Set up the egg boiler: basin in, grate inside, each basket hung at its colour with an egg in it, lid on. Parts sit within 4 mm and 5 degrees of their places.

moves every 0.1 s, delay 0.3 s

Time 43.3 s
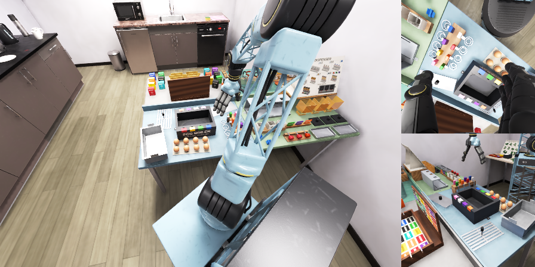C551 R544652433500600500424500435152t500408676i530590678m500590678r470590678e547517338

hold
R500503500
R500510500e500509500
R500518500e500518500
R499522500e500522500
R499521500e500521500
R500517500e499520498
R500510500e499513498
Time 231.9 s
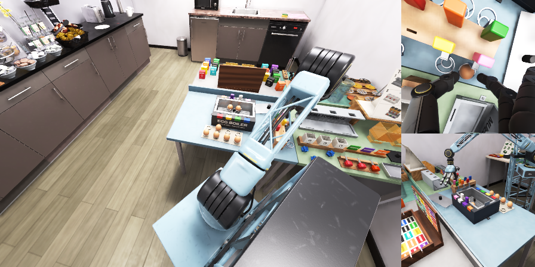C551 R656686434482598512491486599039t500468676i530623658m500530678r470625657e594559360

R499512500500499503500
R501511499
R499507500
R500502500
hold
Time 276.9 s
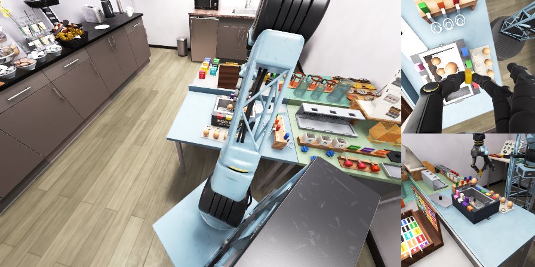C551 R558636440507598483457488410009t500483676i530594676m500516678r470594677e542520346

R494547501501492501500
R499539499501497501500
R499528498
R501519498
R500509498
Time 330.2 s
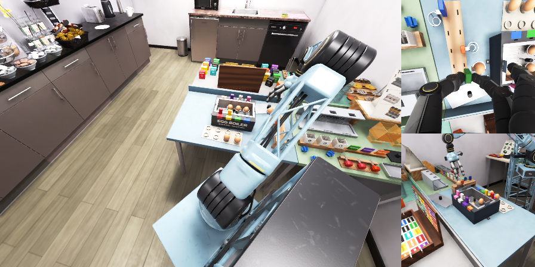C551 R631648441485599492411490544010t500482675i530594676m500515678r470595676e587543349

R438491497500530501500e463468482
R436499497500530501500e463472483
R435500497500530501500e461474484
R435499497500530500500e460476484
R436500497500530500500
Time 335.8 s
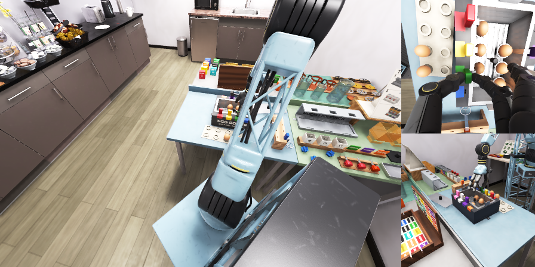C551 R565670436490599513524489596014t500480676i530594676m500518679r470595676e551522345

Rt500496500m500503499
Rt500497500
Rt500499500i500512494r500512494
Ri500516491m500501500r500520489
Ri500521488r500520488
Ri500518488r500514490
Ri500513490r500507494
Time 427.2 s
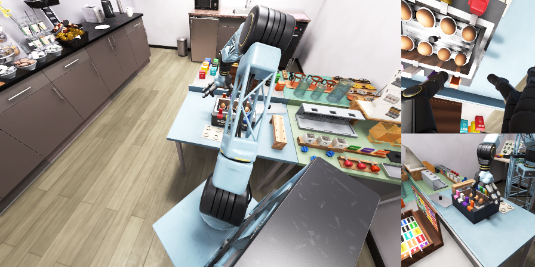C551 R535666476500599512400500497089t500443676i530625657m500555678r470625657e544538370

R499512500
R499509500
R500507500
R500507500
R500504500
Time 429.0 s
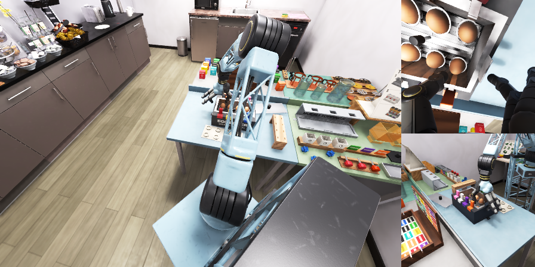C551 R535681477500599514400500496089t500443676i530625657m500555678r470625657e546544375

hold
hold
hold
hold
hold
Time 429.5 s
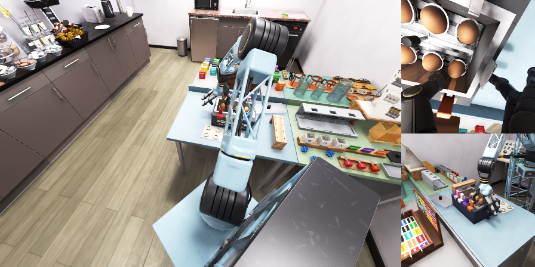C551 R535683477500599514400500496089t500443676i530625657m500555678r470625657e546545376

hold
R499500501
R498500501
R498500501
R498500500
R498500499
R498500499
R498500499
R498500499
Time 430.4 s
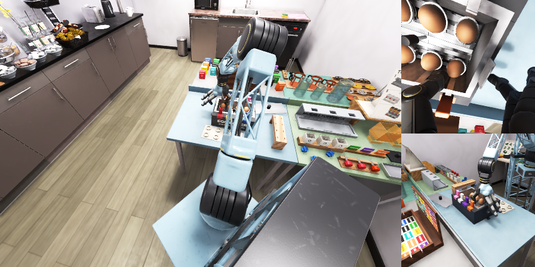C551 R534683477500599514400500496090t500443676i530625657m500555678r470625657e546545376

hold
hold
hold
hold
hold
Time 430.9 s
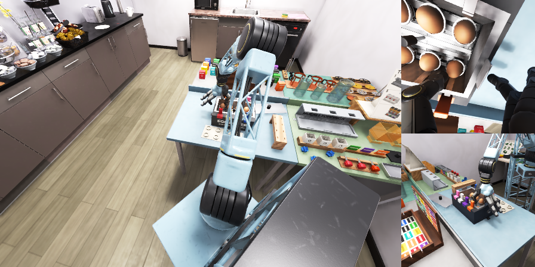C551 R533683477500599514400500496090t500442676i530625657m500555678r470625657e545545376

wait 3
R499500499
hold
R499500499
R499500499t500500501
hold
hold
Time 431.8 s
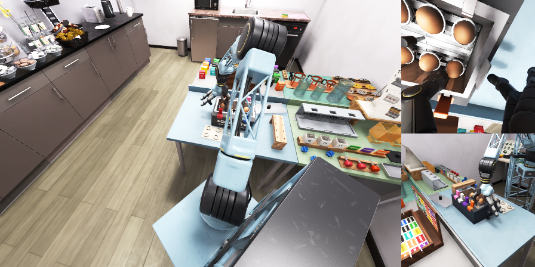C551 R533683477500599514400500496090t500442676i530625657m500555678r470625657e545545376

Rt500501500
hold
hold
hold
R499500500t500501500
Re506502499
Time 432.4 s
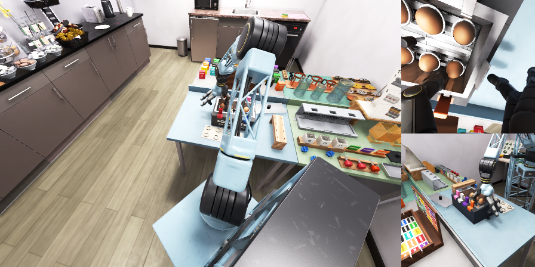C551 R533683477500599514400501496090t500442676i530625657m500555678r470625657e545545376

R498500500
hold
hold
Rt500502499
hold
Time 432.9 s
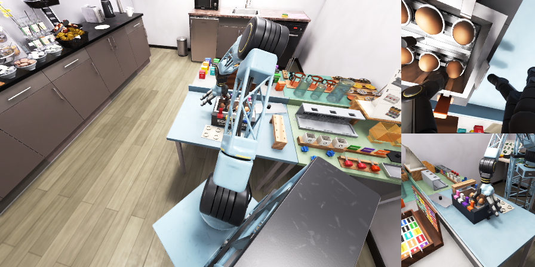C551 R532683477500599514400501496090t500442676i530625657m500555678r470625657e546545376

hold
R501500500
hold
R501499501
R501499501
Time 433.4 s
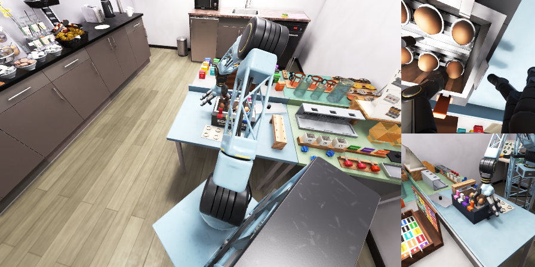C551 R533683477500599514400501496089t500443675i530625657m500555678r470625657e546545376

R502499501t500500501
R502499500t500499501
R501498500
R501497500
hold
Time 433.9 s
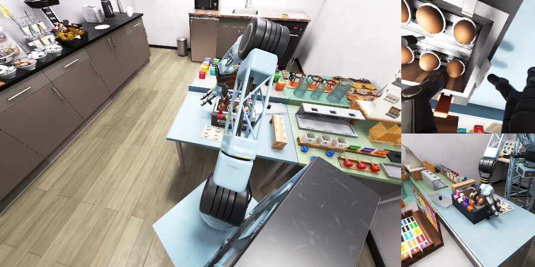C551 R533683477500599514400500496089t500443676i530625657m500555678r470625657e547545376

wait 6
R501501500
R502502500
R501503500
R499502500
R497501499
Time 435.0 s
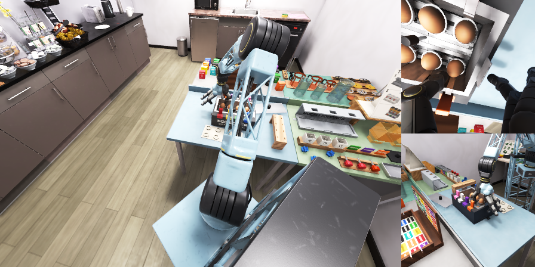C551 R534682477500599514400500496090t500442676i530625657m500555678r470625657e547545376

R497500498
hold
R498499499
R498499499
R497499498
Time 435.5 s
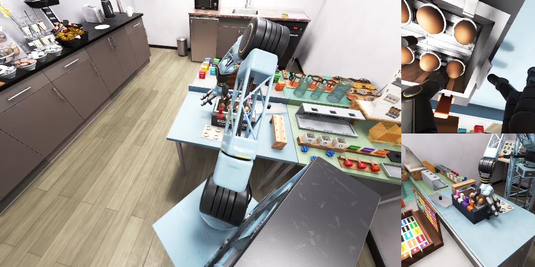C551 R533683477500599514400500496090t500442676i530625657m500555678r470625657e547545376

R498499498t500500499
R498499499
hold
Rt500501500
R500499500
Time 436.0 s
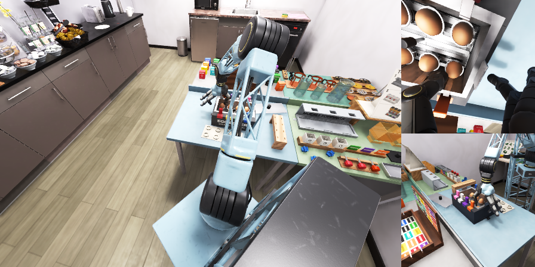C551 R532682476500599514400501496090t500442676i530625657m500555678r470625657e546544375

R501498500
R501498500
R501498501
R501498501
R502497501
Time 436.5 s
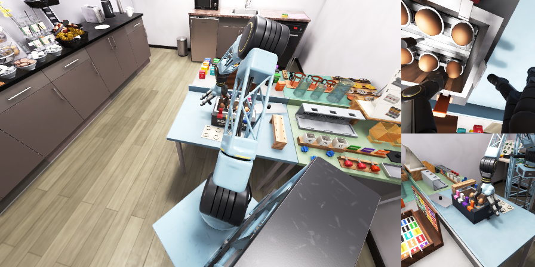C551 R532682476500599514400500496090t500442676i530625657m500555678r470625657e546544375

R502497500
R502497500
R501498500
hold
hold
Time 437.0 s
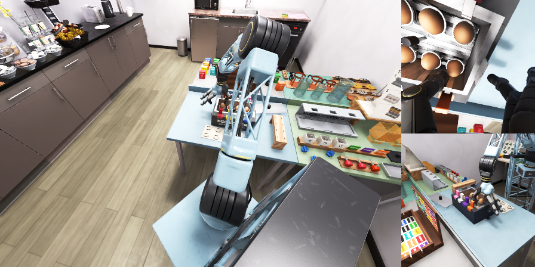C551 R533681477500599514400500496089t500443676i530625657m500555678r470625657e547544375

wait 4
R497498500
R494497499
R492497499
R492499500
R493500501
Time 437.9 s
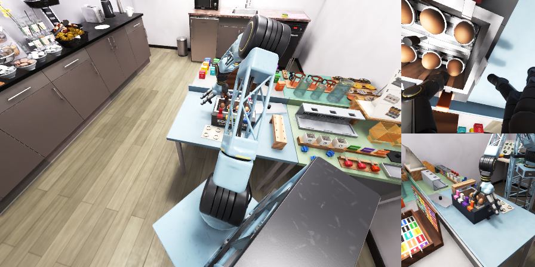C551 R531680476500599514400500496089t500443676i530625657m500555678r470625657e546543374

R493501500e503502501
R495501500
R498502500
hold
R500502500
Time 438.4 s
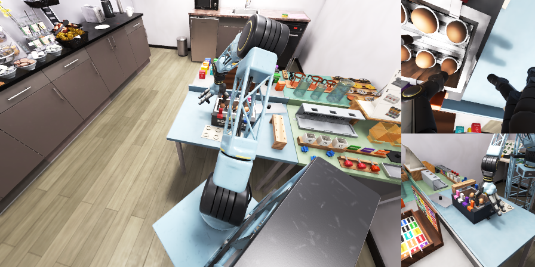C551 R528680477500599514400500496089t500443676i530625657m500555678r470625657e545544375

hold
hold
hold
Rt500499500
hold
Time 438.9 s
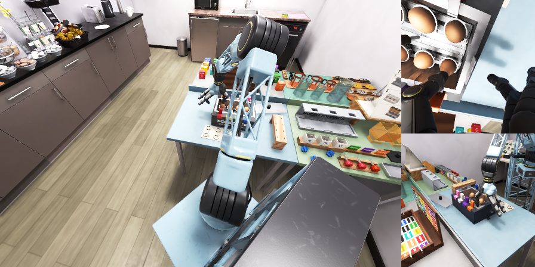C551 R528681477500599514400500496089t500443676i530625657m500555678r470625657e546544375

hold
Rt500499501
hold
hold
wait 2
R499500499t500501500
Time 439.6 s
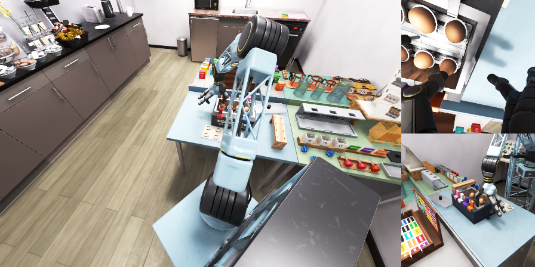C551 R528680477500599514400501496090t500442676i530625657m500555678r470625657e546544375

R499500498
R499501498
R499501498
R499500498
R500500498t500501499
R499501498
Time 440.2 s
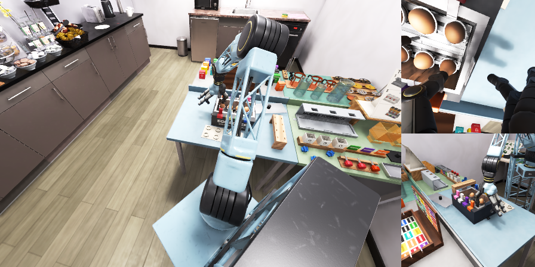C551 R528681476500599514400501496090t500442676i530625657m500555678r470625657e545543375

R499501498
hold
hold
hold
hold
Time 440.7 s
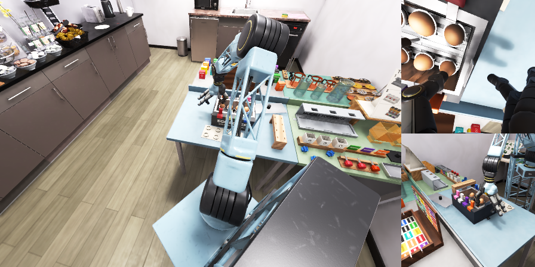C551 R528680475500599514400501496090t500442675i530625657m500555678r470625657e545543374

hold
R500499500t500500501
R500498500
hold
R500498500
hold
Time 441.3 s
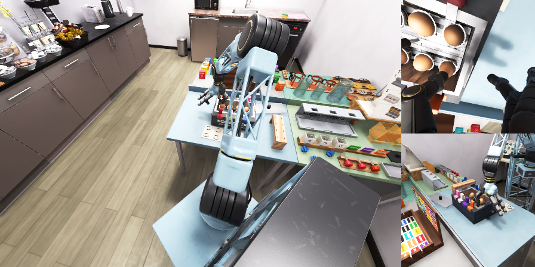C551 R528680475500599514400500496090t500443676i530625657m500555678r470625657e545543374

R500498500
R501497500
R504496500
R508495500
R511494500
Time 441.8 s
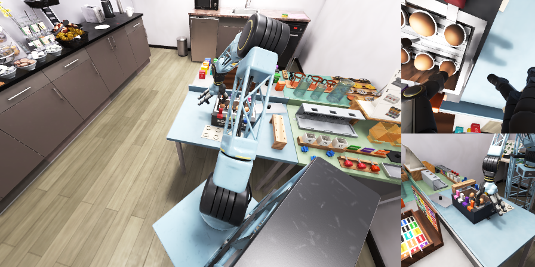C551 R528680475500599514400500496090t500443676i530625657m500555678r470625657e545542374

R511494500
R506496500
hold
R500500500
hold
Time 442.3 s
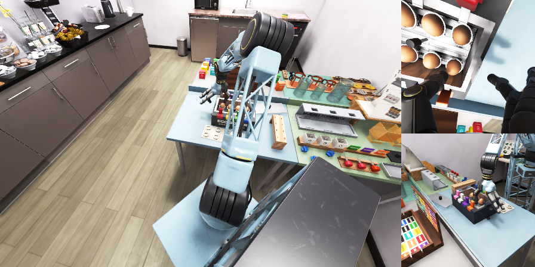C551 R532677475500599514400500496090t500443676i530625657m500555678r470625657e548542372

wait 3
R497503502
R494506504
R492507505
R492505504
R494503502
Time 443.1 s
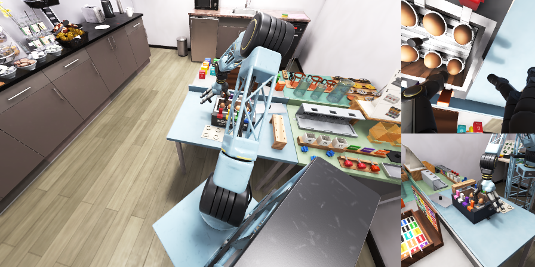C551 R531678476500599514400500496090t500443676i530625657m500555678r470625657e547543373

R497503501
R499503500
R499503500
hold
R500501499
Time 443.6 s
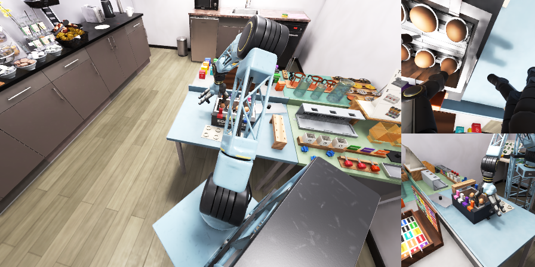C551 R529680477500599514400500496090t500443676i530625657m500555678r470625657e546544375

hold
R499500498t500500499
R499500497
R499500497
R499500497
R499500497
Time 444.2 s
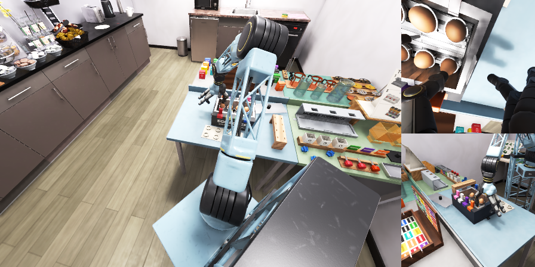C551 R528681477500599514400501496090t500442676i530625657m500555678r470625657e545544375

R499500497
R499501497
R499501497t500500501
hold
R499501498
